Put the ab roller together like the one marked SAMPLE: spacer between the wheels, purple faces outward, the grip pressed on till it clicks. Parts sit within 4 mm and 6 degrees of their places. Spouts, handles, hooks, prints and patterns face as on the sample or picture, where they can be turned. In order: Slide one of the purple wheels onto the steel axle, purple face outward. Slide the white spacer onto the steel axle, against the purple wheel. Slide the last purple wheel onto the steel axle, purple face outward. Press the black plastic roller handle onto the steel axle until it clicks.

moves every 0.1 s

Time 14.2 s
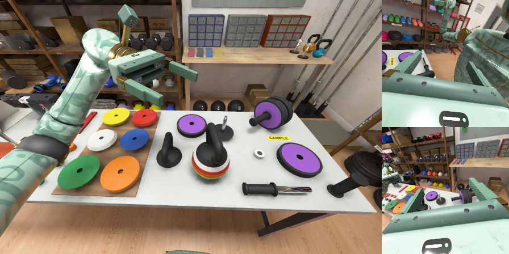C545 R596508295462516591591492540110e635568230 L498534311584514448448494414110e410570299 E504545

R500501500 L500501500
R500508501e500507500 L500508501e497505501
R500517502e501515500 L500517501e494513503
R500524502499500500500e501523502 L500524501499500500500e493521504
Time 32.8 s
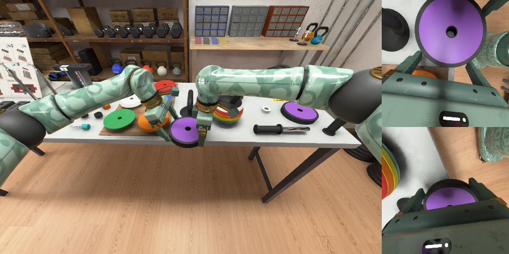C545 R514599339498600505480504402108e576532300 L484599345539592498483505402108e406553300 E504545

R493511502 L508513495
R493507501 L509509495
R493504501 L508506494
R493502501 L508504494
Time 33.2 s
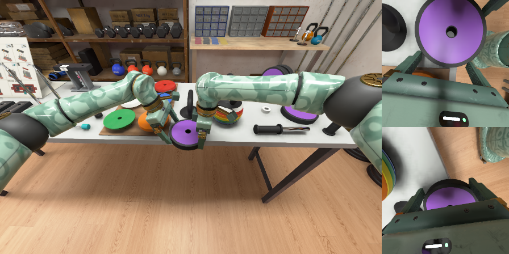C545 R514603339498600505480504402108e576535300 L484603345539592498483505402108e407555300 E504545

hold
hold
hold
R495499500 L507499494
R497499500 L505499495
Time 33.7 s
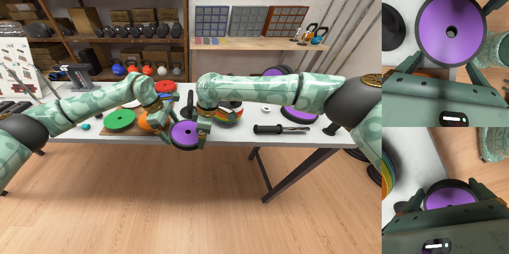C545 R514603339498600505480504402108e576535300 L484603345539592498482505402108e407556300 E504545

R501499500 L502500496
R504499499 L498500497
R507495499 L494497498
R508489498502500501503 L492493500500502499503
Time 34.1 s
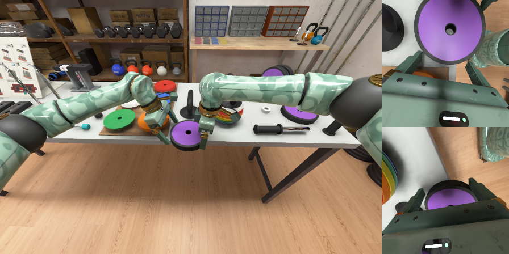C545 R516602339496600506480505402108e579535299 L483603345541591496480505402108e406556299 E504545

R507482498503500500500 L492487501500501500500
R505477498505499500500 L493482501500500500460
R502478496508498501500 L492479500500500500460
R500484494511497501460 L490481498500500500460
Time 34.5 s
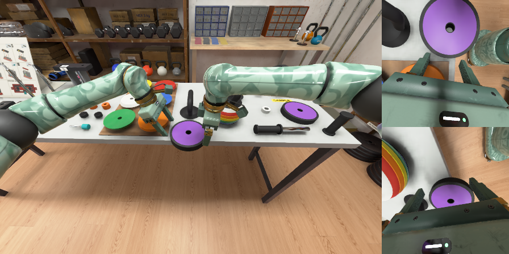C545 R517594338495599515482514403110e584530298 L479595345541591496480505402061e403552299 E504545

R497490492515496501460 L485486496500500500489
R495495489517496501460 L481492495
R494497488518495501484 L479495494
R495497488519495501500 L479497494
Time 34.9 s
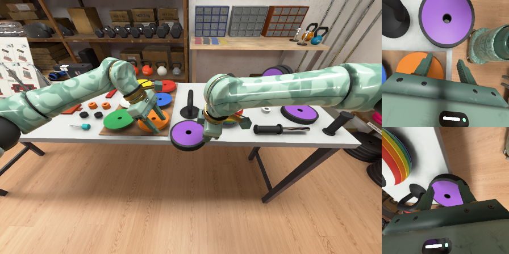C545 R515592334492592538488537408058e589527296 L472592343541591496480505402060e398550296 E504545

R495497488519495501500 L484498495
R494497488519496501500 L490499496
R494497488519496501500 L495499498
R494496488519495501500
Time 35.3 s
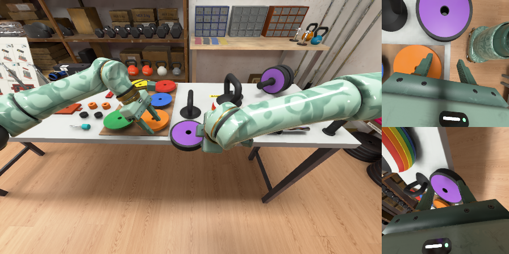C545 R513590329487578561492561421058e590527295 L468592342541591496480505402060e394550293 E504545

R494496488519495501500
R494496487519495501500
R494495487519495501500
R494496487519495501500
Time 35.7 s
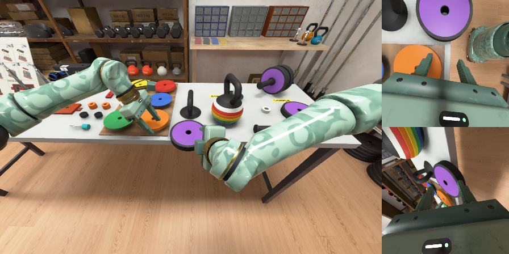C545 R511589324481558579496580440058e588531297 L468592342541591496480505402060e394550293 E504545

R494499489519496501500
R494504491519496501500
R495510494519495501500e488528504
R496516496519495501500e488530503
